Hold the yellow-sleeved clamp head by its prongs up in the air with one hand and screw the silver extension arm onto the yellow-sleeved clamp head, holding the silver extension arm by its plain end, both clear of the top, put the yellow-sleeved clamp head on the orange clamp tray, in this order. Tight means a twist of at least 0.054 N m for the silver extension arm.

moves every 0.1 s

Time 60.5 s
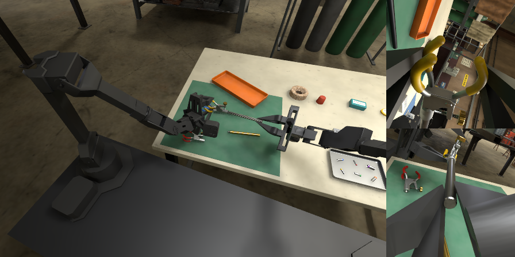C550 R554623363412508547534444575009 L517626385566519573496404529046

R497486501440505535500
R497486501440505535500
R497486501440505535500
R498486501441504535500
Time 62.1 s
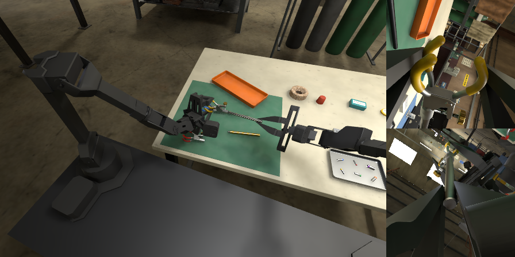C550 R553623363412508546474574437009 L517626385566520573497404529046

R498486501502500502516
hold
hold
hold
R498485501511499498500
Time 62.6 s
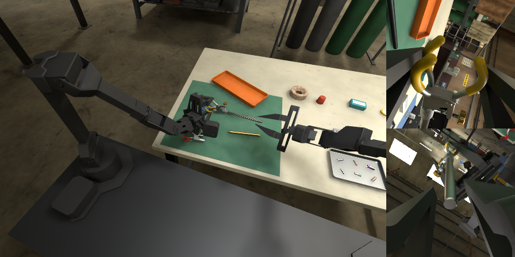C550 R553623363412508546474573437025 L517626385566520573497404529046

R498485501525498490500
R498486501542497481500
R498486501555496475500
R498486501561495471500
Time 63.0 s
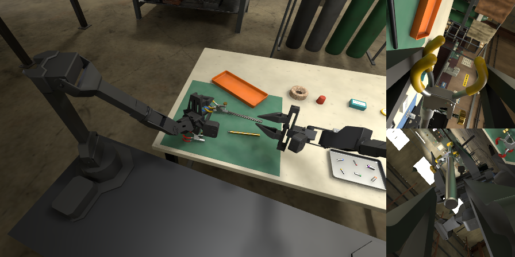C550 R553623363412508546488591460025 L517626385566520573497404529046

R498486500564495469500
R498487500565495469500
R497486500566495468500
R497486500565495469500
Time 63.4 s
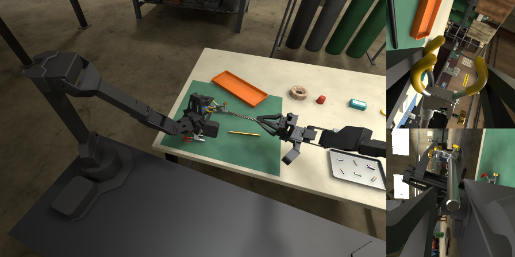C550 R553623363412508547528588538025 L517626385566520573497404529046

R497487500565495468500
R498487500565495468500
R498487500565494468500
R498486500565494468500
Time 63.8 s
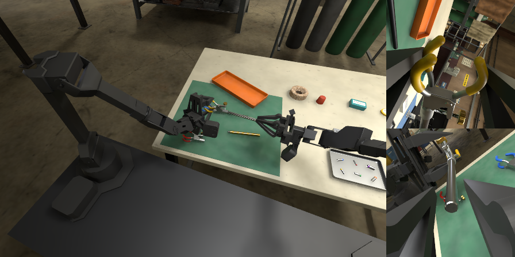C550 R554623364412508547547535581025 L517626385566520573497404529046

R497486500565494468500
R498486500566495469500
R498486501566495469500
R498486501566495469500
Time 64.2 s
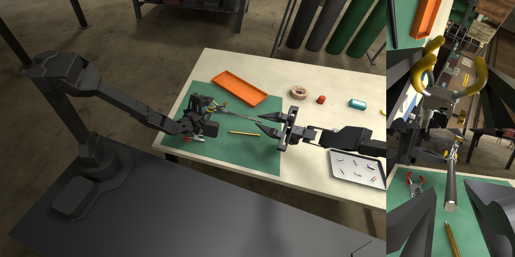C550 R553623363412508547535446576025 L517626385566520573497404529046

R498487500565495469500
R498487500565495469500
R498487500565495469500
R498488500565495468500
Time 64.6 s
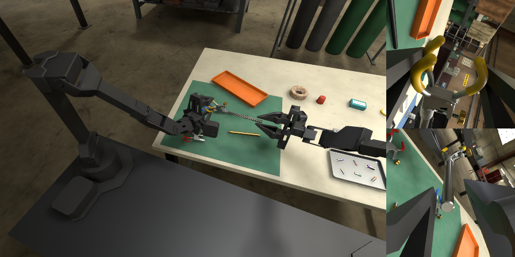C550 R553622363412508547506404527025 L517627385566520573497404529046

R498488500564495468500
R498488500565495468500
R498488500565495468500
R498487500565494468500
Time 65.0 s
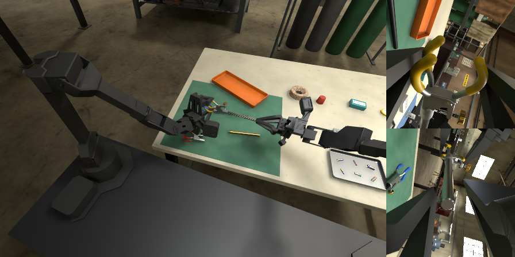C550 R553622363412508547469415457025 L517627385566520573497404529046

R498487500565495468500
R498487500565495468500
R498487500566495468500
R498487500563495470500
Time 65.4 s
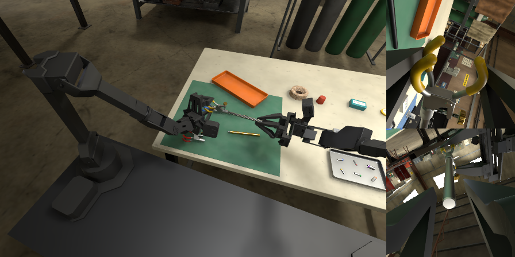C550 R553623363412508547453491412025 L517627385566520573497404529046

R497487500558495472500
R497487500545496479500
hold
R498487500514499496500
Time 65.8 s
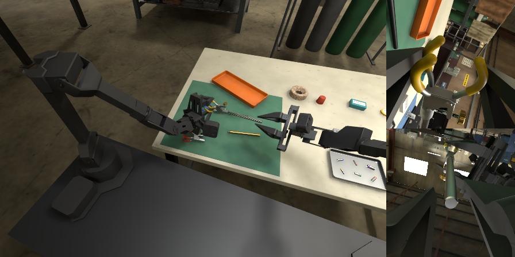C550 R553623363412508547463549421025 L517627385566520573497404529046

hold
hold
hold
R497487500503499501475
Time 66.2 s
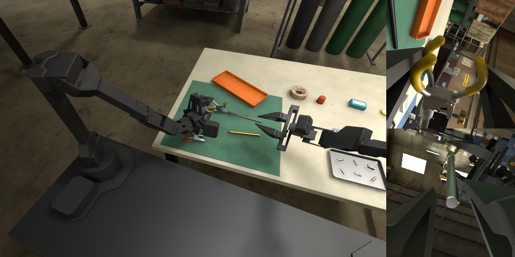C550 R553622363412508547463552423025 L517627385566520573497404529046

hold
hold
hold
R498487500494500506500
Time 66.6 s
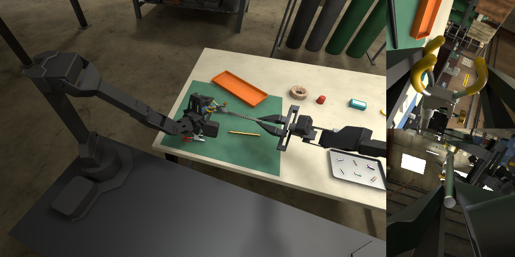C550 R553623363412508547464552423009 L517627385566520573497404529046

R498487500480501514500
R498487500464503522500
R498487500452503528500
R498487500444504532500
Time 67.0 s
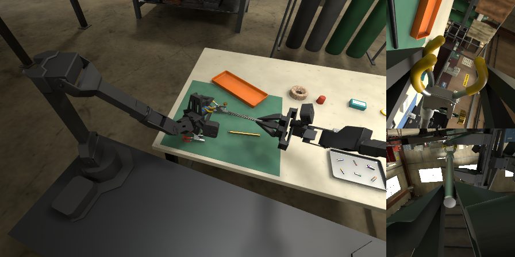C550 R553623363412508547453503412009 L517627385566520573497404529046

R497487500441504534500
R497487500441504534500
R497487500441504534500
R497487500441504534500
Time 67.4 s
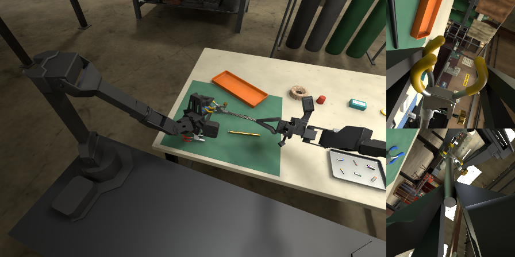C550 R554623363412508547462429440009 L517627385566520573497404529046

R497487500440504535500
R497487500440504535500
R497487500441504535500
R497487500441504535500
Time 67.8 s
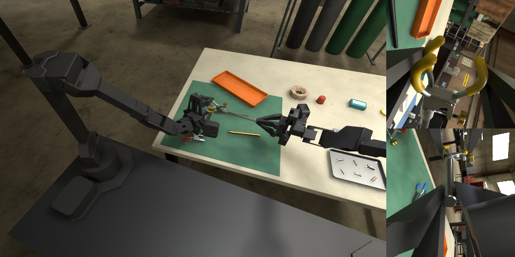C550 R554623363412508547490401499009 L517627385566520573496404529046

R497487500440504535500
R497486501440505535500
R497486501440505535500
R497486501440505535500
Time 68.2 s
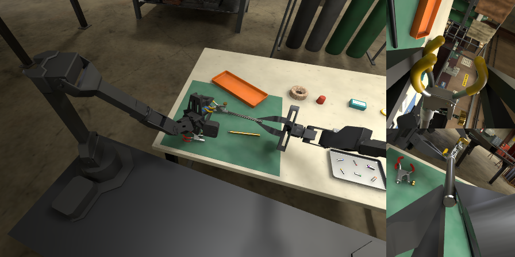C550 R553623363412509547527428564009 L517626385566519573496404529046

R497486501440505535500
R497485501440505535500
R497485501441505535500
R497485501441505535500
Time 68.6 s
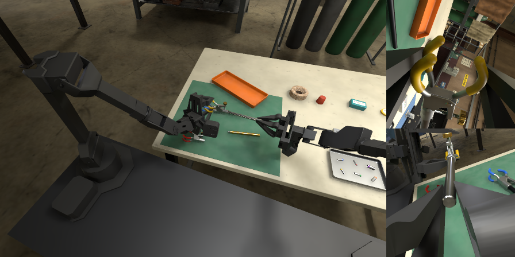C550 R553623363412509546547513587009 L517626385566519573496404529046

R497485501441505535500
R497485501440505535500
R497485501440505535500
R497485501440505535500
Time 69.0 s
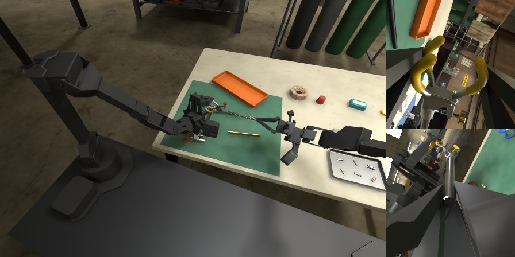C550 R553623363412509546533582547009 L517626385566519573496404529046

R498485502441505535500
R498486502441505535500
R498486502441505535500
R498486501443505534500
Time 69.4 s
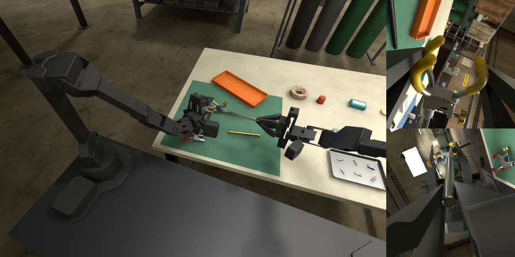C550 R553623363412508546497597478009 L517626385566519573497404529046

R498487501448504531500
R498487501460503524500
R498487501477502515500
hold
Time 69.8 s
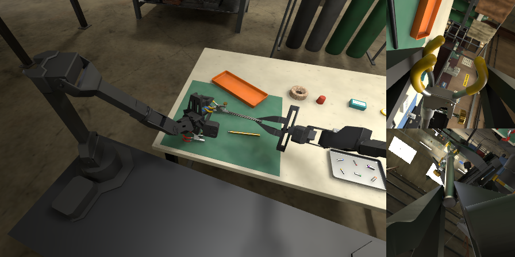C550 R553623363412508547474575439009 L517627385566520573497404529046

hold
R498487501501500502516
hold
hold
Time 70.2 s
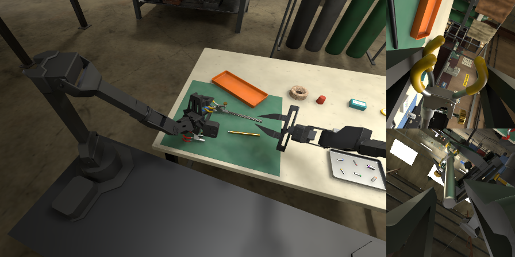C550 R553623363412508547474573437025 L517627385566520573497404529046

hold
R497487500505499501500
R497487500518498494500
R497486500534497485500
R498487500549496477500
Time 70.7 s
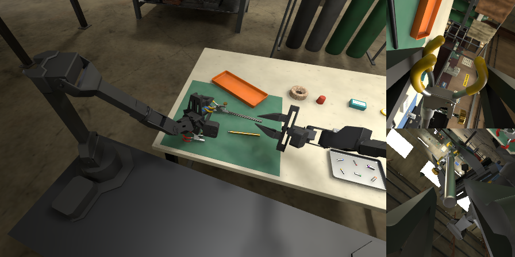C550 R553623363412508547480583448025 L517627385566520573497404529046

R498487501558495472500
R498487501563495470500
R498487501565495469500
R498487501565495469500
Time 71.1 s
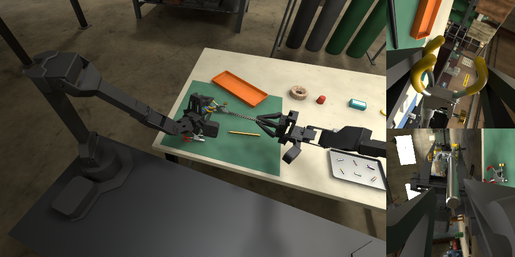C550 R553623363412508547520596521025 L517627385566520573497404529046

R498487501565495469500
R498487501565495468500
R498487501565495468500
R498487500565495468500
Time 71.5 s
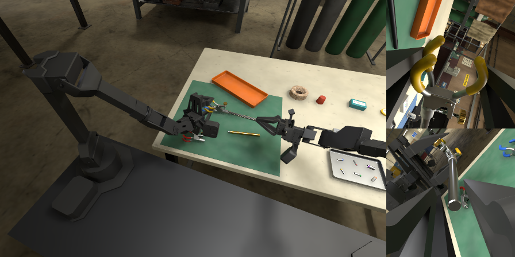C550 R553623363412508547543554572025 L517627385566520573497404529046

R498487500565495468500
R498487500565494468500
R498487500565494468500
R498487501565494468500
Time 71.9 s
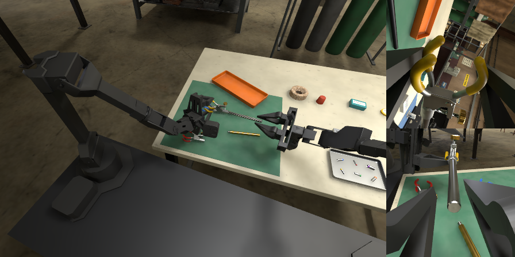C550 R553623363412509546541465584025 L517627385566520573497404529046

R498486501566495469500
R498485502566495469500
R498485502566495469500
R498486501565495469500
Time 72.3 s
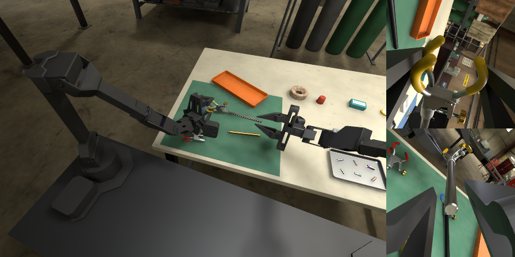C550 R553623363412508546515412544025 L517627385566520573497404529046

R498486501565495469500
R498486501565495469500
R498486501565495468500
R498487501566495468500
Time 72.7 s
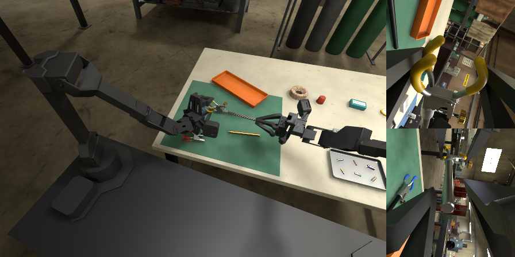C550 R553623363412508547473410465025 L517627385566520573497404529046

R498487501566495468500
R498487501566494468500
R498487501565494469500
R498487501565495469500
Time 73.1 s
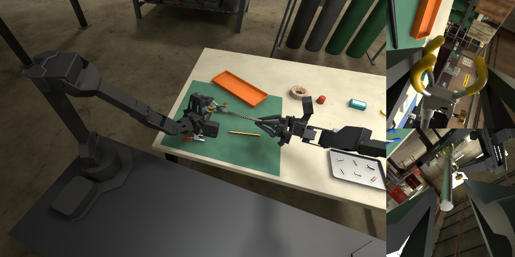C550 R553623363412508546454461420025 L517627385566520573497404529046

R498487501565495469500
R499487502560495471500
R498488501553496475500
R498488501536497484500
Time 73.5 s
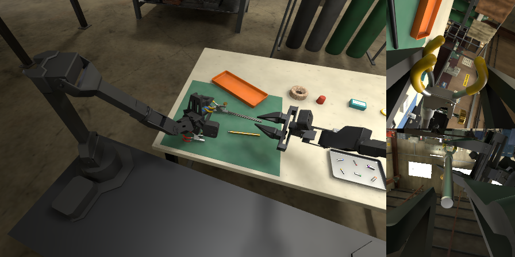C550 R553623363412508546461542418025 L517627385566520573497404529046

R499487502521499492500
hold
hold
R500491504503501500500
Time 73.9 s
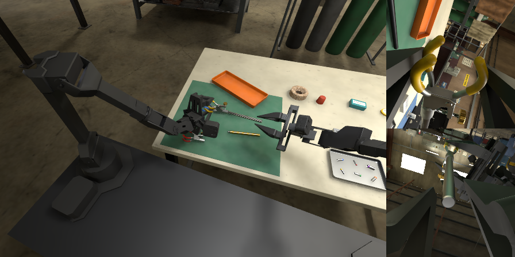C550 R553623363412508546464552422025 L517627385566520573497404529046

R502494507503501498496
R503494507
R503493507503501499500
hold
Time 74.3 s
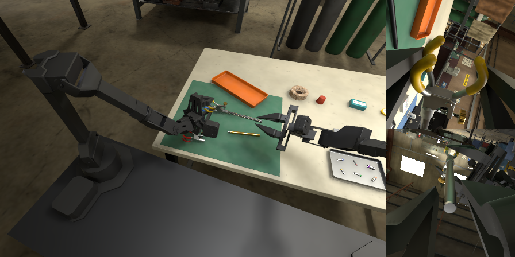C550 R553624364412510547465553423021 L517627385566520573497404529046

R502491506502501500479
R502490506
hold
hold
R501490505500501503500
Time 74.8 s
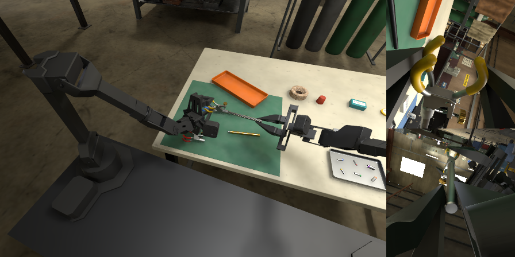C550 R554624364412511547465553423009 L517627385566520573497404529046

R501490505487503510500
R501490505472504518500
R501489505456506526500
R500489505447507531500
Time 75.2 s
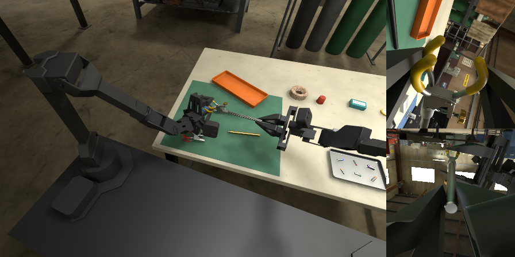C550 R554624364412511547458532415009 L517627385566520573497404529046

R500489505443508534500
R501489505441508535500
R501489505441508535500
R501488505440508535500
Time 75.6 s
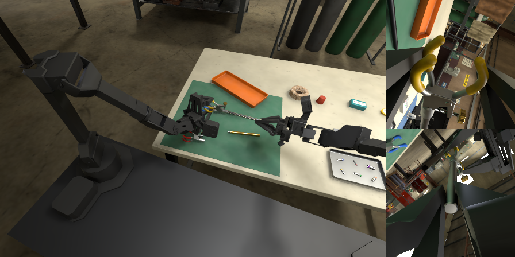C550 R553624364412511547455447428009 L517627385566520573497404529046

R501489505440508535500
R501489505440508535500
R501489505441508535500
R501490504440508535500
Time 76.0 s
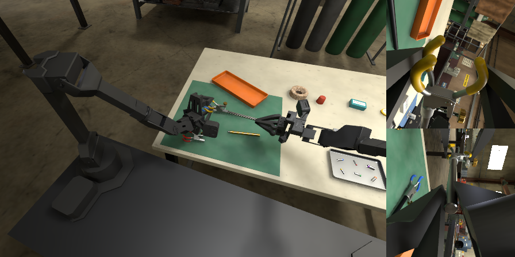C550 R553624364412511547482402489009 L517627385566520573497404529046

R501490504440508535500
R500490504440508535500
R500490504440508535500
R500490504440508535500
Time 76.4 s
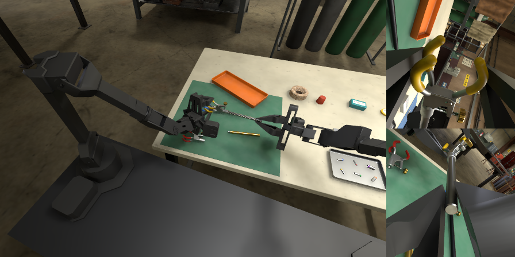C550 R553624364412511547521421557009 L517627385566520573497404529046

R500490504440508535500
R500490504440507535500
R499490504440507535500
R499489504441507535500
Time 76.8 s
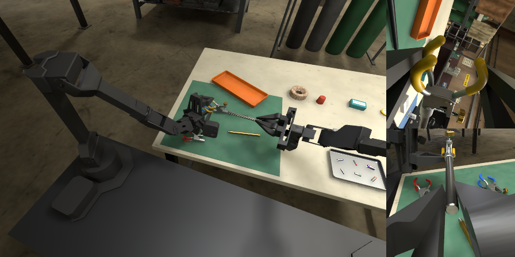C550 R553624365412511547546491588009 L517627385566520573497404529046

R499489504440508535500
R500489504440508535500
R499489504440508536500
R499489504441508535500
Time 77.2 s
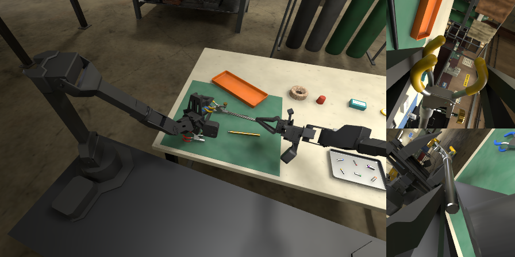C550 R553624365413511547542567562010 L517627385566520573497404529046

R499489504440508536500
R499490504440508536500
R499490503440507536500
R499490503441507535500
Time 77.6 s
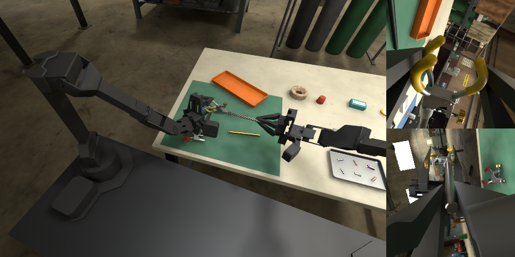C550 R553624365413511548515599505009 L517627385566520573497404529046

R499489502445507533500
R499489502453506529500
R499488502469504520500
hold
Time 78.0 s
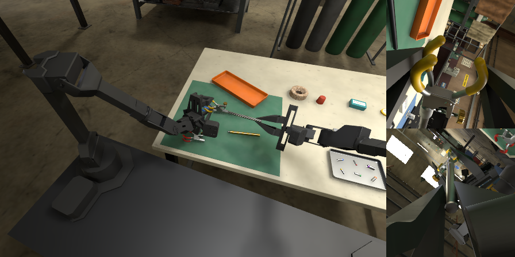C550 R553624365413511548478579442009 L516627385566520573496404529046

hold
hold
R499488502501500502516
hold
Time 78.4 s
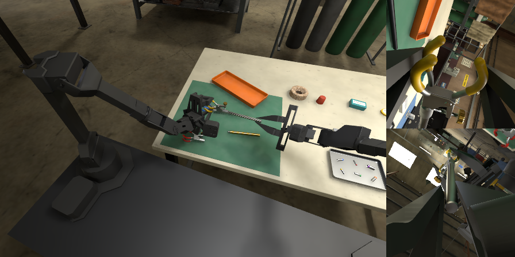C550 R553624365413511548476575438024 L516627385566520573496404529046

hold
hold
R500488503510499498500
R500488503525498490500
R500488503542496480500
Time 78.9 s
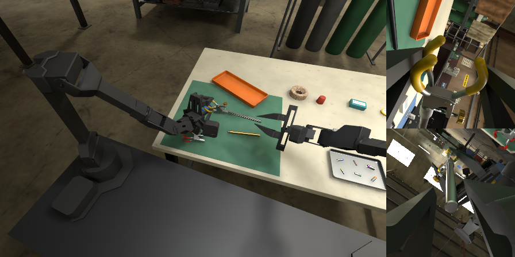C550 R553624365413511547480580444025 L516627385566520573496404529046

R500488503554495473500
R500488503560494470500
R499488503563493468500
R499488503564493468500
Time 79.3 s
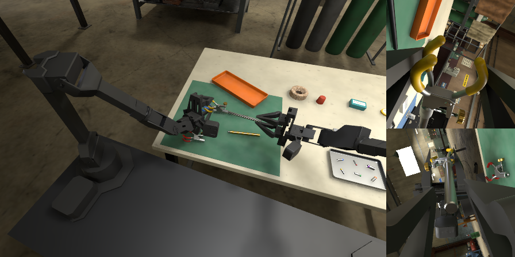C550 R553624365413511548514599503025 L516627385566520573496404529046

R499488503564493467500
R500488503565493467500
R500488503565493467500
R500487503565493468500
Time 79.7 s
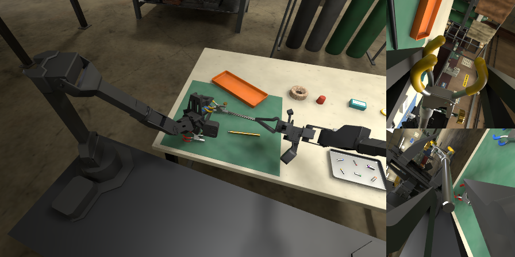C550 R553624365413511547544560567025 L516627385566520573496404529046

R500487503565493468500
R500487503562493469500
R500488503557494472500
R500488503545496478500
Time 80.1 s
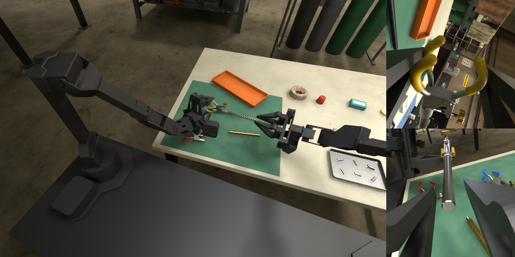C550 R553624365413511547547494588025 L516627385566520573497404529046

R500488503528497488500
hold
hold
hold
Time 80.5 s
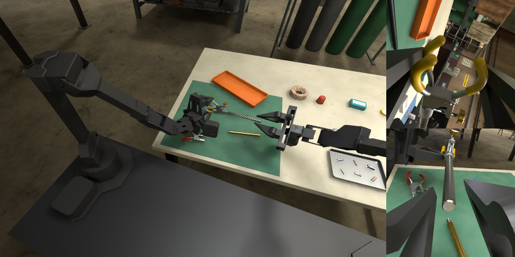C550 R553624365413511547540462583025 L516627385566520573497404529046

R500488504504500501475
hold
hold
hold
